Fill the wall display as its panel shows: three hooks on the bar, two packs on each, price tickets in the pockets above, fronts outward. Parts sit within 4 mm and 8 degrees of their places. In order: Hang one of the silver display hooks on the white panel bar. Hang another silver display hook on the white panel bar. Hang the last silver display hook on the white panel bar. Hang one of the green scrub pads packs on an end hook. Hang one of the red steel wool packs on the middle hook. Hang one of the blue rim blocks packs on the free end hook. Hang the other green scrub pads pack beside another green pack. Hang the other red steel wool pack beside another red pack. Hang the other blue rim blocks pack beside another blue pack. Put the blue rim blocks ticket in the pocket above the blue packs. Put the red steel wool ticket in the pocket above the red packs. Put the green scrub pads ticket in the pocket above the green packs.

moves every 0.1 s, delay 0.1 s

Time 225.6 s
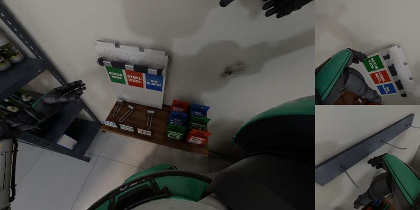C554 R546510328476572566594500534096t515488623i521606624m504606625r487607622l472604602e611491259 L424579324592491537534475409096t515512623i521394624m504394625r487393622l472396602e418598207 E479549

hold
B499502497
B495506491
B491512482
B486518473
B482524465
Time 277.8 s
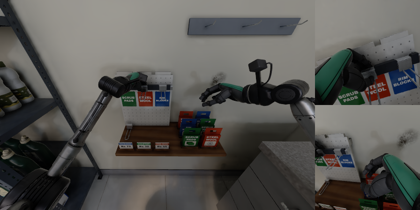C533 R546555347431569520514486598020t515529624i524564625m507564625r490540566l479539560e606580254 L481556380537576554509555417014t517467623i524435627m506439625r490457555l478458550e424583277 E500522

L500491500t500504501m499496501
L499480497
L493475487t500500501m500495501e491492504
L486477477t500497500
L474484473499498500500t499498500i500500499m501500500r500501502l500501501
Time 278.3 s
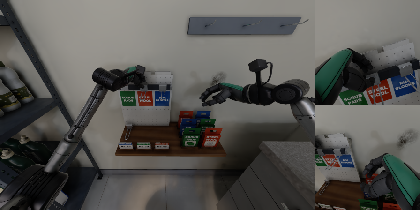C533 R546555347431569520514486598020t515529624i524564625m507564625r490540566l479539560e606580254 L479548376536576554509555417020t516470624i524435627m506435626r490457555l478458550e423580279 E500522

L464491476498496500500i499501499m500502499r500502506l500502505
L457500483498494500500t499501500m500502499r500502504l500501504
L455509488498494501500i500501500r500501507l501501506
L462524491498494501500r500501505
L473538493498496500500m500501500r500501505l501501504
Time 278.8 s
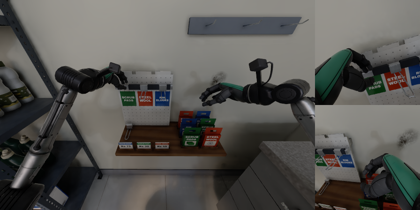C533 R546554347431569520514486598020t515529624i524564625m507564625r490540566l479539560e606580254 L457549366530577556517553417017t516469624i524437626m506436625r490459564l479461557e410584268 E500522

L486548495r500500502l500500502
L495551496r500500501
L500553497
L501552499e499515473
L501551503e501512478
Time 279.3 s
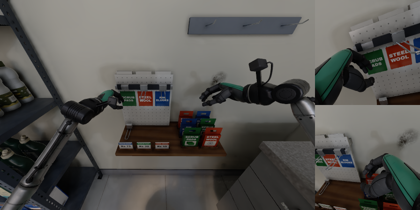C533 R546554347431569520514486598020t515529624i524564625m507564625r490540566l479539560e606580254 L453574364530578555518552417017t515469624i524437626m506437625r490460566l478461559e407593255 E500522

L500549507
L500546511
L500543515
L500541518
L500538519
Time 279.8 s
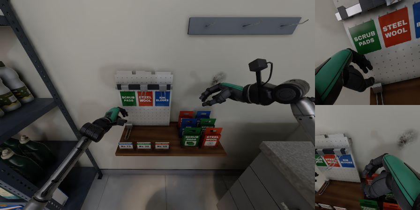C533 R546555347431569520514486598020t515529624i524564625m507564625r490540566l479539560e606580254 L453599369530578555518552417017t515469624i524437626m506437625r490460566l478461559e410598247 E500522

L500532517
L500526514
L499514508
hold
L500499500
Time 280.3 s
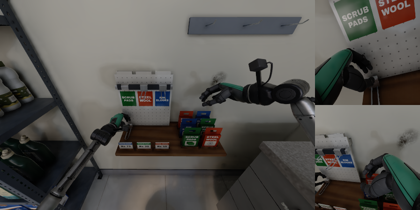C533 R546555347431569520514486598020t515529624i524564625m507564625r490540566l479539560e606580254 L454612376530578555518552417017t515469624i524437626m506437625r490460566l478461559e415600250 E500522

hold
L500501501t500503500i500498500m500497500
L499510503500499501500t500505500i500496500m500495500
L499520505
L500523505
L500519505
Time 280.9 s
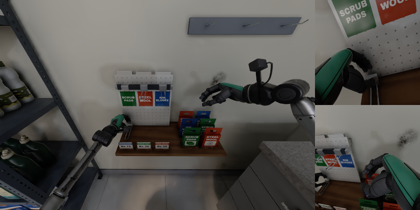C533 R546555347431569520514486598020t515529624i524564625m507564625r490540566l479539560e606580254 L453617378529578555518552417025t515473624i524433626m506433625r490460566l478461559e417600250 E500522

L500511503
L500504501
hold
hold
Lt499496500i500507499m500504500
hold
